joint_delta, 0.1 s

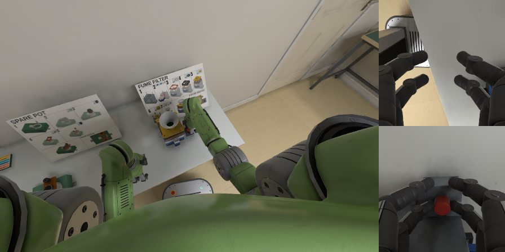R joints -16 -15 57 46 146 107 -33, 465 -84 58, 0 1 -100, -97 -26 0, 17, tips 19 -17 147, 18 16 146, -18 17 147, -18 -17 147. L joints -3 -60 50 121 123 144 -53, 238 189 184, 0 0 -100, 100 2 0, 37, tips 19 26 147, 18 -26 146, -18 -26 147, -18 26 147. Torso joints 812. Base. Camera 93 -10 858, 44 -7 -89, -17 -99 0

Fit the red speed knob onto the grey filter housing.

R500499500501500500500501t500500500i500500500m500490497r500510496 L500500500500500500500499i500500500m500500500r500500500 B500500500
